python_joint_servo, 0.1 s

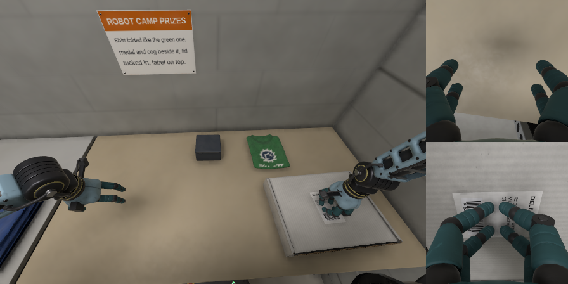R joints -48 144 -22 114 -25 9 162, 328 -431 79, 2 1 -100, 100 4 3, 5, tips 19 -11 131, 19 10 131, -19 11 131, -19 -11 131. L joints 102 94 -121 136 -115 70 -34, 357 335 166, 21 3 -98, 16 -99 0, 99, tips 19 58 131, 19 -57 132, -19 -58 131, -19 58 131. Torso joints 781. Base. Head -3 49. Camera 129 -2 679, 66 -4 -75, -5 -100 0
right.servo_j([-0.843, 2.521, -0.376, 1.993, -0.441, 0.152, 2.828])
right.gripper.move(0.005)
right.move_thumb(0.019, -0.011, 0.131)
right.move_index(0.019, 0.010, 0.131)
right.move_middle(-0.019, 0.011, 0.131)
right.move_ring(-0.019, -0.011, 0.131)
left.servo_j([1.782, 1.643, -2.120, 2.374, -2.013, 1.223, -0.590])
left.gripper.move(0.099)
left.move_thumb(0.019, 0.058, 0.131)
left.move_index(0.019, -0.057, 0.132)
left.move_middle(-0.019, -0.058, 0.131)
left.move_ring(-0.019, 0.058, 0.131)
torso.move(0.781)
base.move(0.000, 0.000, 0.000)
head.move(-0.052, 0.851)

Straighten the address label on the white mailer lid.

right.servo_j([-0.864, 2.518, -0.365, 1.979, -0.439, 0.148, 2.830])
right.gripper.move(0.000)
right.move_thumb(0.019, 0.002, 0.125)
right.move_index(0.019, -0.010, 0.121)
right.move_middle(-0.019, -0.009, 0.121)
right.move_ring(-0.019, 0.008, 0.122)
left.servo_j([1.783, 1.637, -2.119, 2.371, -2.010, 1.224, -0.588])
left.move_thumb(0.019, 0.057, 0.131)
left.move_index(0.019, -0.058, 0.132)
left.move_middle(-0.019, -0.057, 0.131)
